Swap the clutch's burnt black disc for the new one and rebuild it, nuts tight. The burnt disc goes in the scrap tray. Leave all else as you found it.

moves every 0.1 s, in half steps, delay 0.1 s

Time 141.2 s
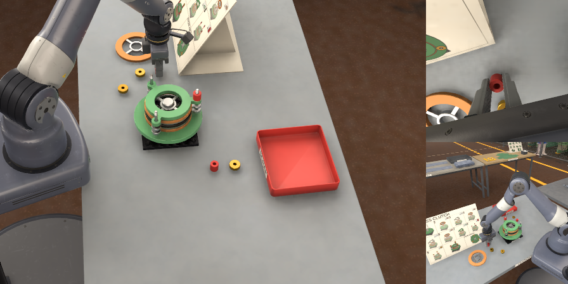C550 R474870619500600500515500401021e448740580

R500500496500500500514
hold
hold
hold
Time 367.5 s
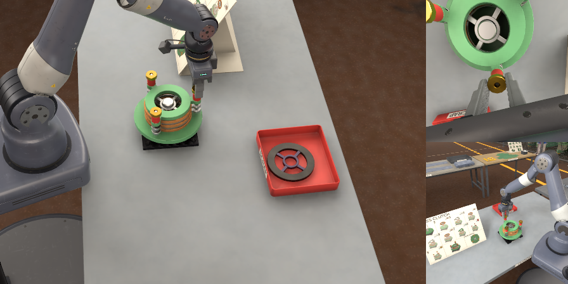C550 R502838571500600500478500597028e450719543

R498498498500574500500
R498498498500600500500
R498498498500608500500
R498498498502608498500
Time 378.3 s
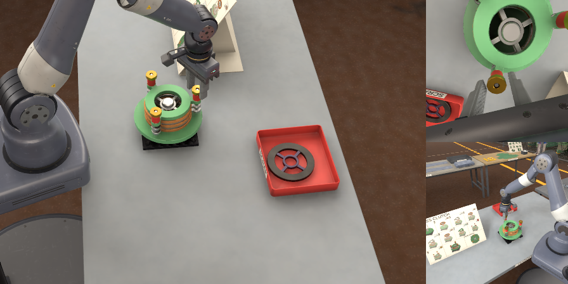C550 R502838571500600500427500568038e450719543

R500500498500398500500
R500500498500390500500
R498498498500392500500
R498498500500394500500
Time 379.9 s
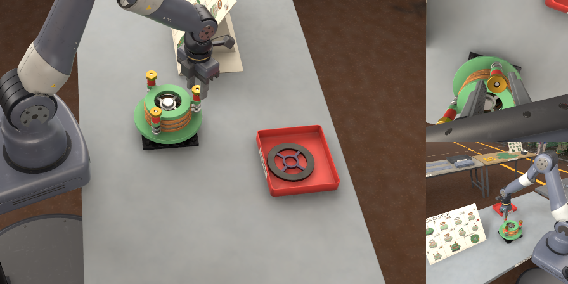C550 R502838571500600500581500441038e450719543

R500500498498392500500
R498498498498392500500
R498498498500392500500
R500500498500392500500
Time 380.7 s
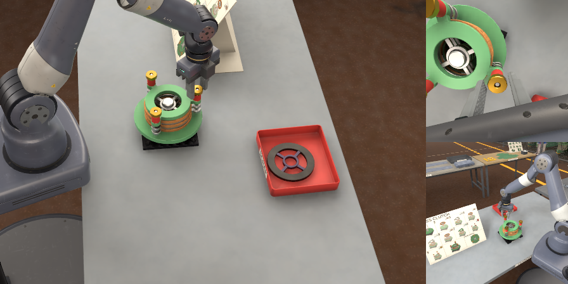C550 R502838571500600500552500585038e450719543

R500500500500394500500
R500500498500392500500
R500498498500422500500
R498498498500464500500
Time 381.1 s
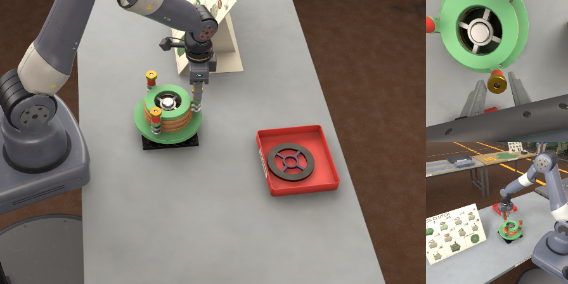C550 R502838571500600500482500598038e450719543

hold
R500500498500500500462
hold
hold
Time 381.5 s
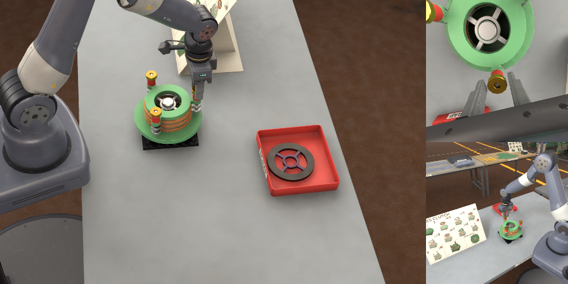C550 R502838571500600500478500598029e450719543

hold
hold
R498498498500530498500
R498498498502574498500
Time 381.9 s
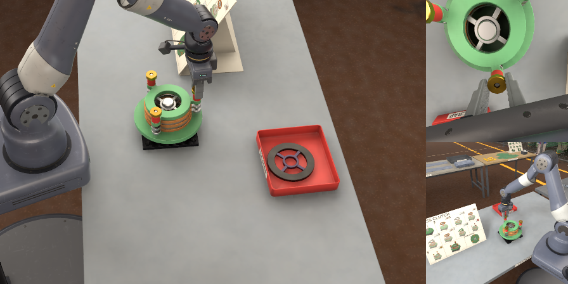C550 R502838571500600500487500599028e450719543

R498498498502600500500
R498498498502608500500
R498498498502608500500
R498498498502608500500
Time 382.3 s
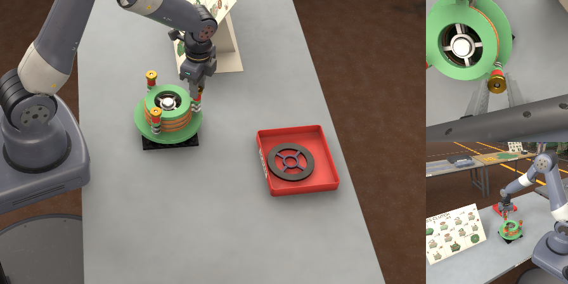C550 R502838571500600500561500579028e450719543

R498498498502608500500
R498498498502610500500
R498498498502608498500
R498498498502608498500
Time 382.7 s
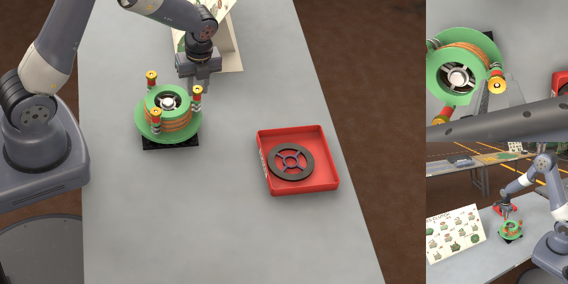C550 R502838571500600500600500509028e450719543

R498498498502608498500
R498498498502610500500
R498498498502608500500
R498498498502610500500
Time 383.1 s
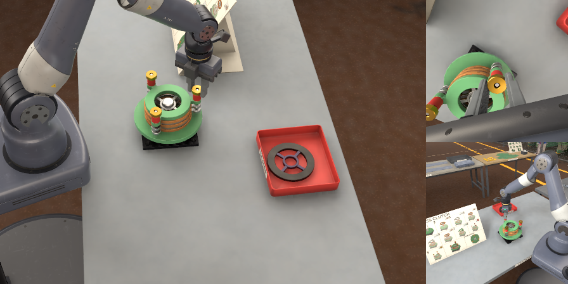C550 R503839571500600500567500425028e450719543

R498498498502608500500
R498498498502608500500
R498498498502608500500
R498498498502608500500
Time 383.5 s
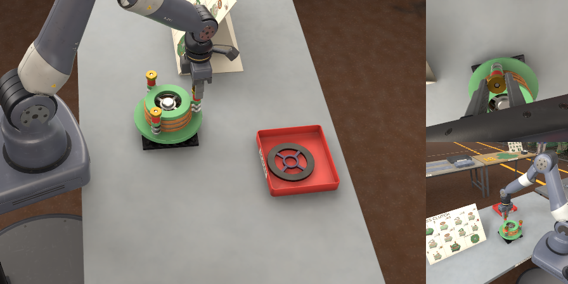C550 R503839571500600500502500400028e450720543

R498500498502610500500
R498500498502610500500
R498500498502608498500
R498500498502610498500
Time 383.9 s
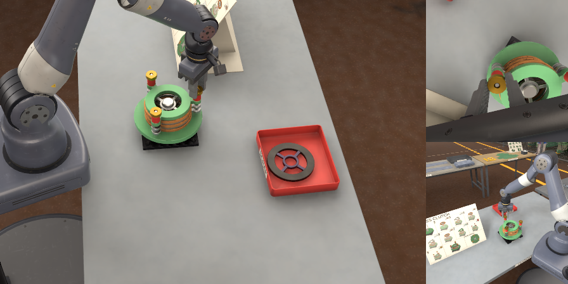C550 R503839571500600500428500430028e450720543

R498498498502598500500
R498498500502576500500
R498498498502562500500
R498498498502556500500
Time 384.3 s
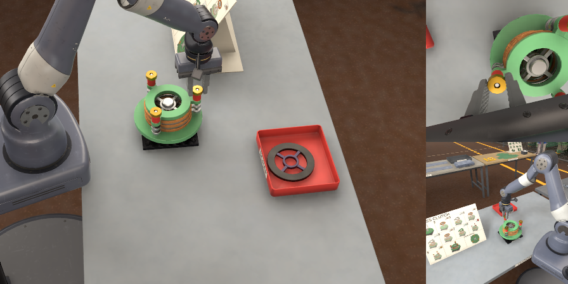C550 R502839571500600500401500484029e450720543

R498498498500548500500
R498498498500538500500
R498498498500532500500
R498498498500530500500
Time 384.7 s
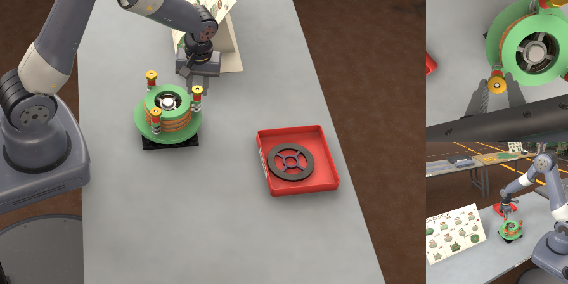C550 R502839571500600500401500513029e450720543

R498498498500524500500
hold
hold
R498498500500504500514
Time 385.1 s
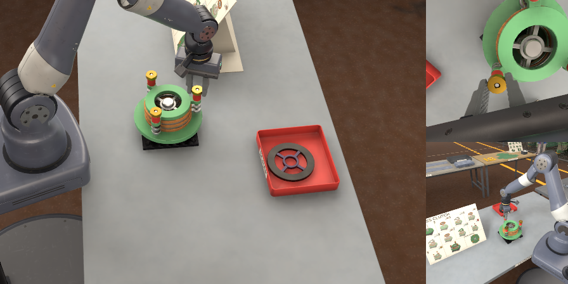C550 R502839571500600500402500522029e450720543

hold
hold
hold
hold
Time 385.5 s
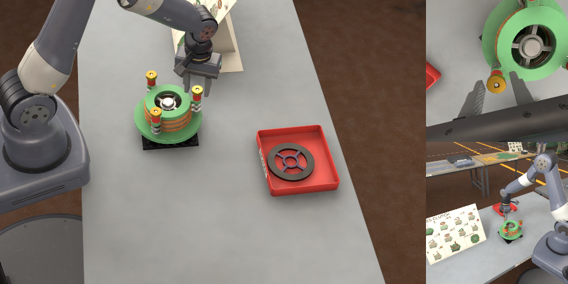C550 R502839571500600500403500524043e450720543

R500492498
R500482498
R498466496500494498500
R494452494500488498500
R485454489500482500500
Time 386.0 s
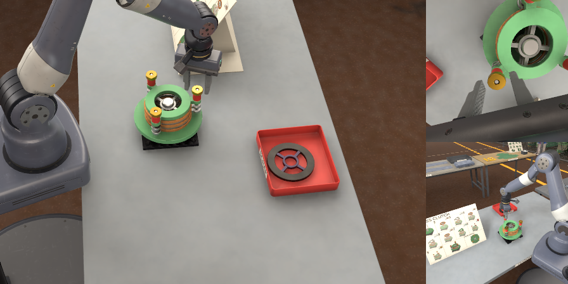C550 R502833570501600500402501521043e446717541

R477462481500476502500
R466476472500468500500
R456488462500460500500
R446500455500452500500
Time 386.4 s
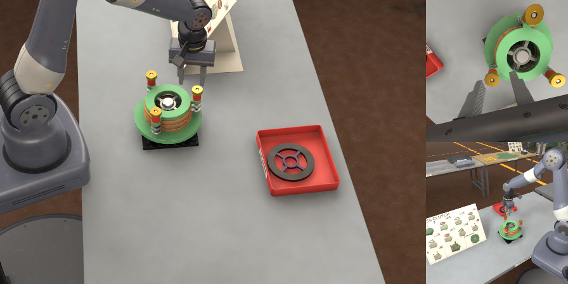C550 R496826566501600500400501500043e438712536

R435510447500442500500
R433518447498442500500
R439522451498450500500
R452520461500462502500
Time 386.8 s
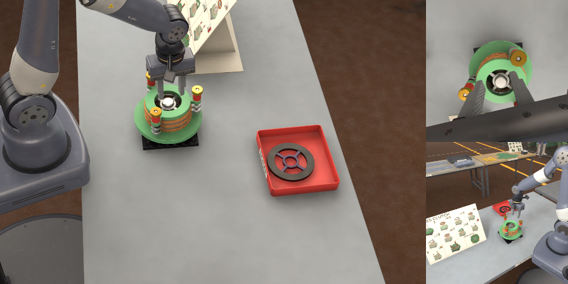C550 R483829555501600500409501460043e429709530

R466514472500476502500
R485508487500490500500
hold
R498500498
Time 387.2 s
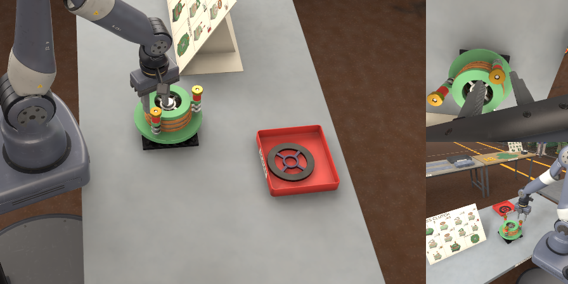C550 R477832550500600501416501446043e427708529

hold
hold
R502504500
R502512500
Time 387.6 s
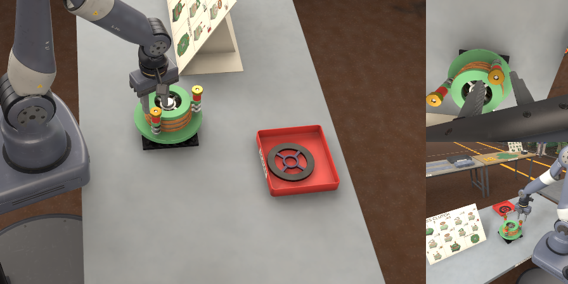C550 R476832550500600501416501446043e427708529

R500522500
R498526500
R500522500
R500514498
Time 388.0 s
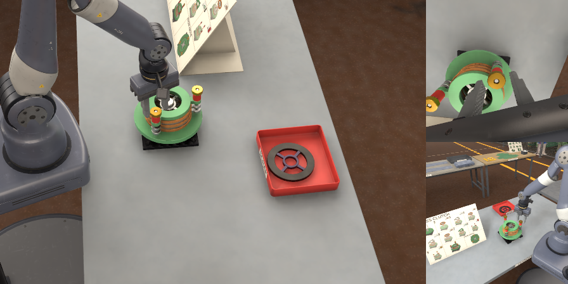C550 R476837550500600500416500446043e432710531

R500506498
hold
hold
R500500500500500500460
R500500500500500500460
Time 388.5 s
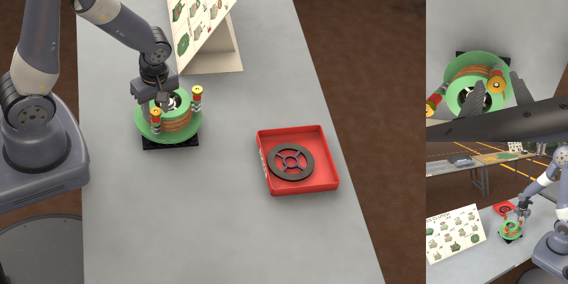C550 R477838550500600500416501446043e433710531

R500500498500500500460
hold
hold
hold
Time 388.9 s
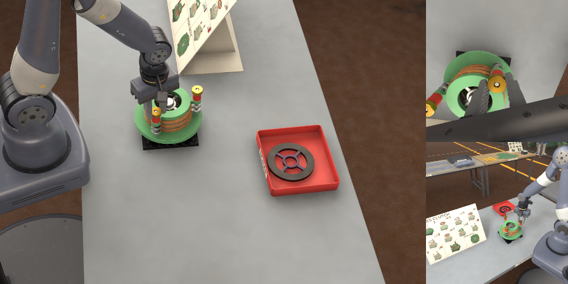C550 R477838550500600500416501446028e433710531

R500500498500504500500
R500500498500518500500
R500500498500536500500
R498500498500544500500
R498500498500540500500
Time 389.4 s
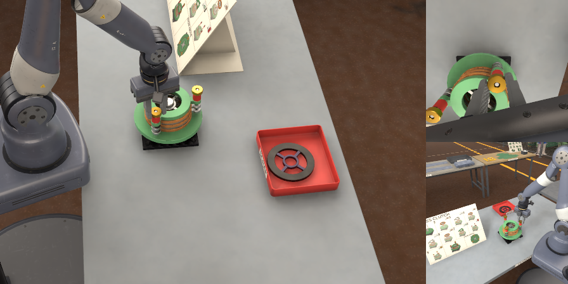C550 R477838550500600500407500464029e433710532

R498500498500524500500
hold
hold
R498500498500504500514
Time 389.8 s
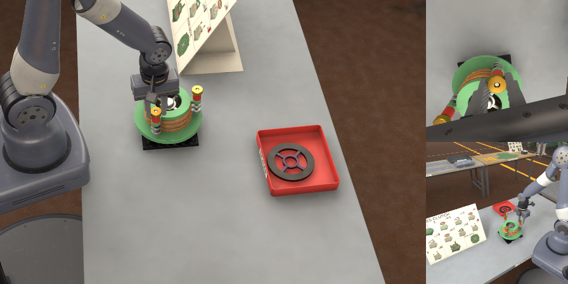C550 R477838550500600500404500473029e433710532

hold
hold
hold
R502496500
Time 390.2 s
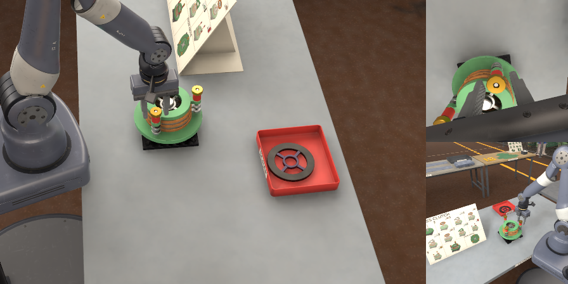C550 R476839550500600500403500475043e433710532

R502486500
R500472498500498500538
R498450498500488500500
R498430500500474500500
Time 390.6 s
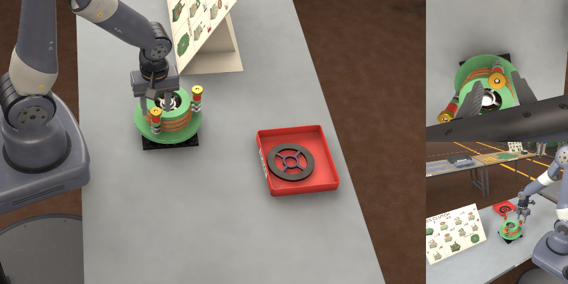C550 R477832550500600500404500471057e427708529

R498414502500456500500
R496400504500440500500
R491398511498428502500
R487400517498424502500
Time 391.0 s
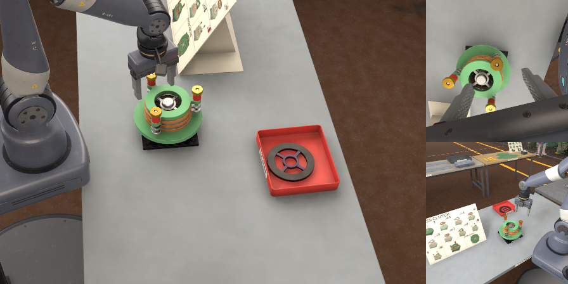C550 R475811552500600500425500433081e411706523

R483414525500428500500
R478428531500432500500
R472450538498440502500
R470476542498448502500
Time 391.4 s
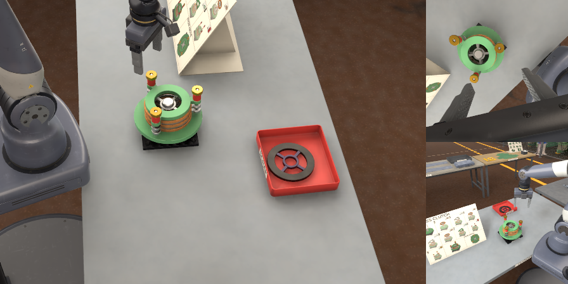C550 R471795558501600500468500405081e403706518

R476514535500456500500
R483544527502458500500
R491564517500458502500
R494568508500462502500
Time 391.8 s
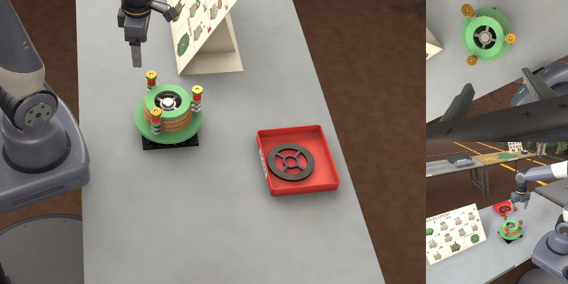C550 R466803565500600500501500400081e406706520

R498552502500472500500
R500528500502486500500
R500512498502494500500
hold
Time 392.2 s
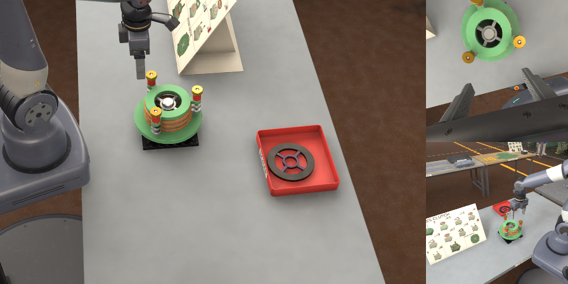C550 R466811565500600500515500401081e410706523

hold
R500500500
hold
hold
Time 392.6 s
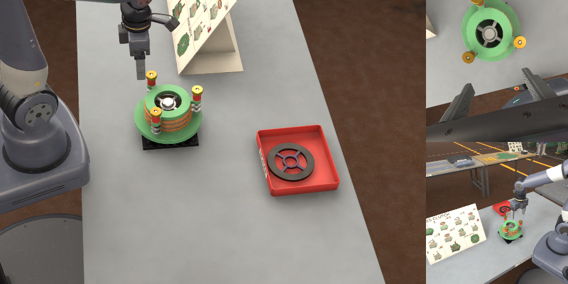C550 R466811565500600501515500401081e410706523

hold
hold
hold
hold
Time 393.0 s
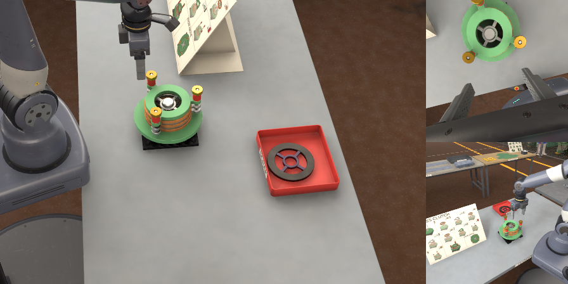C550 R466811565500600501515500401081e410706523

done
